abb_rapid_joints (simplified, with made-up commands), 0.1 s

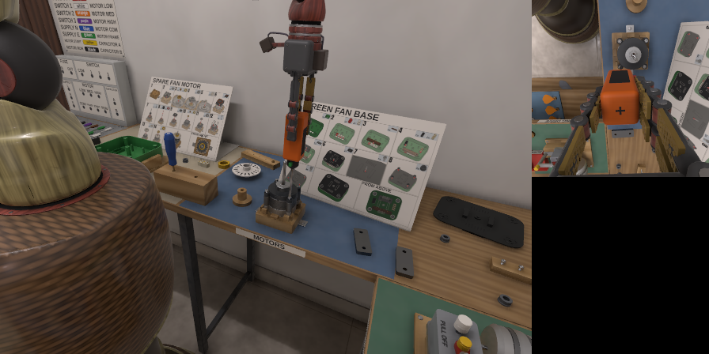R joints 49 -1 32 102 0 47 46, 347 -358 281, 0 1 -100, 100 -9 0, 41. Torso joints 287. Base. Camera -242 -489 484, 83 28 -48, 33 -94 3
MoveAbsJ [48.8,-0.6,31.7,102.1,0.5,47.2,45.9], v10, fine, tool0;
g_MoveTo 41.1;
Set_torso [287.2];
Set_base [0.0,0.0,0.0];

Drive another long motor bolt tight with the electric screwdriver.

MoveAbsJ [49.1,-0.6,32.1,102.4,0.8,46.2,45.4], v30, fine, tool0;
g_MoveTo 31.8;
